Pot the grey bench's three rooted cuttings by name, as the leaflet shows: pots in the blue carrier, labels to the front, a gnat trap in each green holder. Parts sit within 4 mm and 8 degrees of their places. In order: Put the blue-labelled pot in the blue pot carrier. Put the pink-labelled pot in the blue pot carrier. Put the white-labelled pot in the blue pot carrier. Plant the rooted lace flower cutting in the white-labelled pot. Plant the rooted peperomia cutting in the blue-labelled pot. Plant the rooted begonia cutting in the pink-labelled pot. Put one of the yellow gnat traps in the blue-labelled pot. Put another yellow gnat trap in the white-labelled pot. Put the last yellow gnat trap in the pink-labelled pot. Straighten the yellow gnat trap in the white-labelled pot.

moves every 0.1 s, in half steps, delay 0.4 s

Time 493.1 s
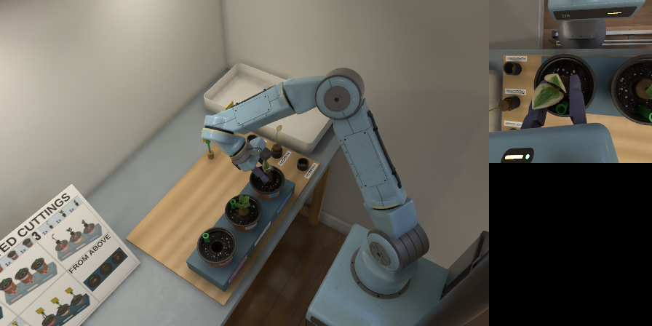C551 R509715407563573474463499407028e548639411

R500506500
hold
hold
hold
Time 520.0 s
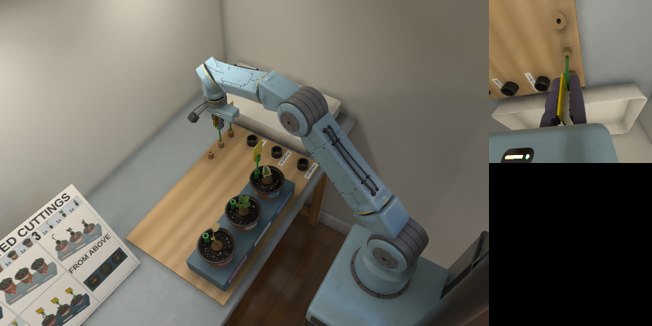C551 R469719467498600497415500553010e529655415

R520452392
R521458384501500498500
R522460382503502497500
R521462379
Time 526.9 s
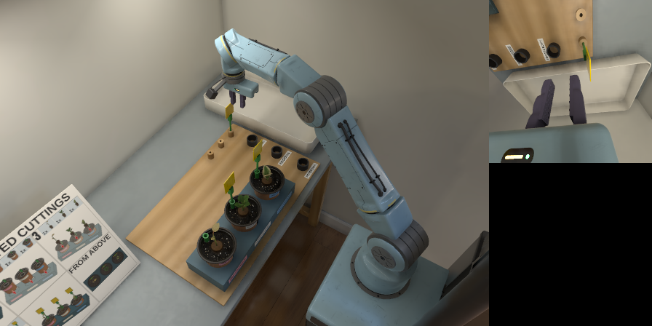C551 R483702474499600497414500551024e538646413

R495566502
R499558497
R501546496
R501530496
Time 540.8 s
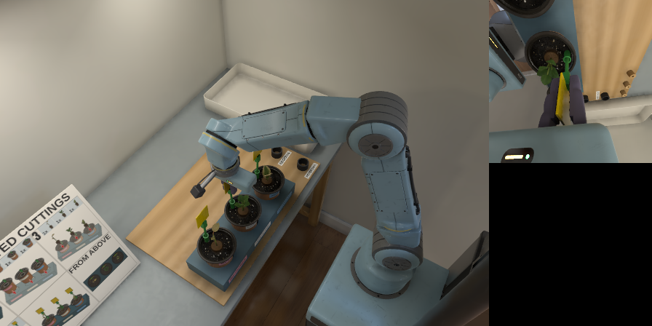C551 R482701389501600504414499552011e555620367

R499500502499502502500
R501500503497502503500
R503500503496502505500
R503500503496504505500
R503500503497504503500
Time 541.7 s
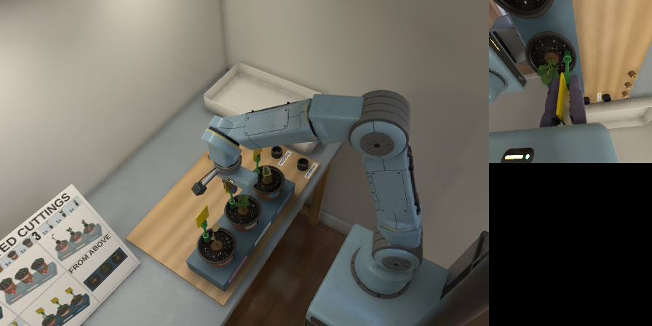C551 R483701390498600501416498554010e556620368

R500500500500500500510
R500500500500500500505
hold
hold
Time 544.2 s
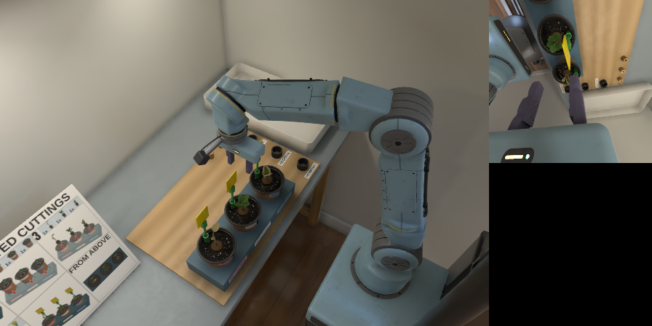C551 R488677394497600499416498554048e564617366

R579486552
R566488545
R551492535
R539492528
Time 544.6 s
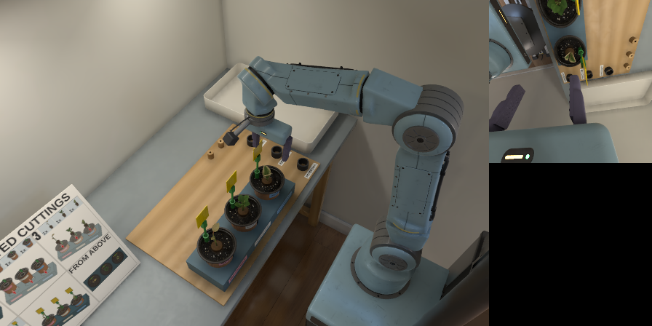C551 R504674405497600499416498554072e575615365

R526494521
R518496514
hold
R502500501
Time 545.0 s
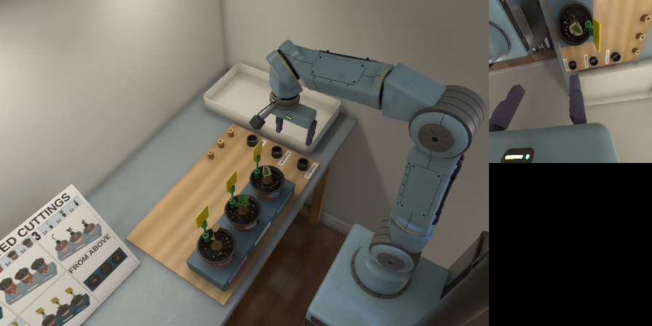C551 R518672414497600499416498554072e582614363

hold
hold
hold
hold
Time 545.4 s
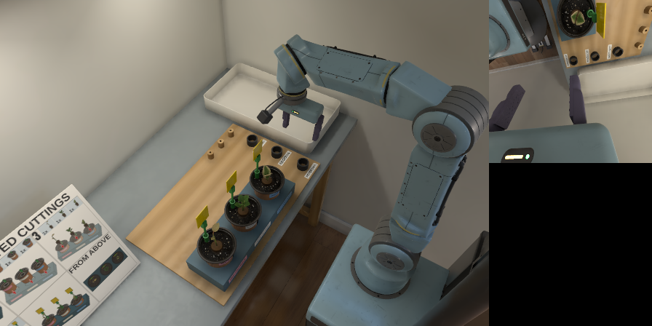C551 R521671416497600499416498554072e583614363

hold
hold
hold
hold
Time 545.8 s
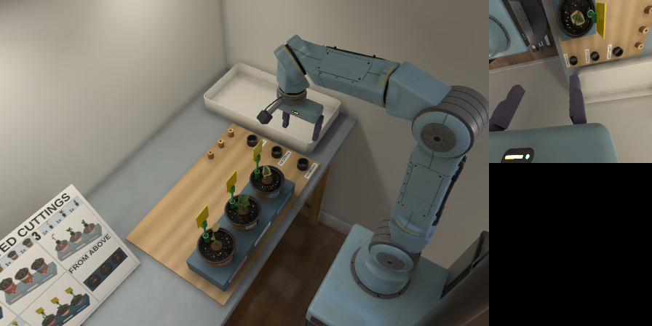C551 R521671416497600499416498554072e583614363

hold
hold
hold
hold
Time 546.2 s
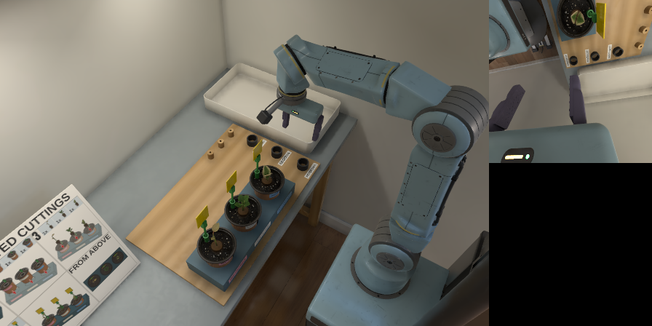C551 R521671416497600499416498554072e583614363

done
